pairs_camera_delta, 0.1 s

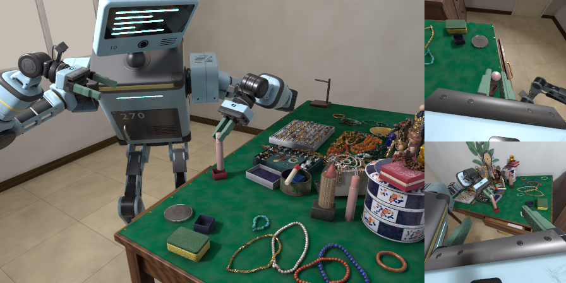R -317 -155 920, 94 33 7, -8 43 -90, 110. L 20 -17 992, -57 80 -16, -61 -28 74, 18. Camera 532, -4 -92 -40

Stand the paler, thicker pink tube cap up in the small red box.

R: position x=+0 y=+0 z=+0 | L: position x=+0 y=+0 z=+0 grip=-5
